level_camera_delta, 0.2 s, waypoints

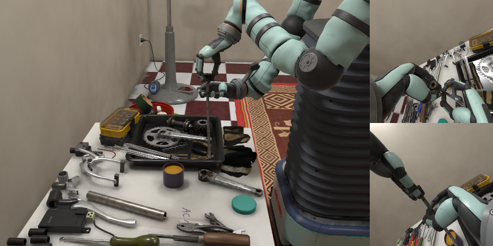R 57 364 856, -44 0 -90, -90 0 44, 0, tips 16 30 90, 16 45 92, 5 38 53. L 62 315 865, -1 100 0, 88 1 47, 11, tips 12 -24 104, 18 -51 105, 4 -45 105. Camera 969, 0 46 89, 100 0 0

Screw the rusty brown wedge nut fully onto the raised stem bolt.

R500500500500500500501t501507497i502491494m500500500 L501501500500554498489t502486496i499510496m500503498
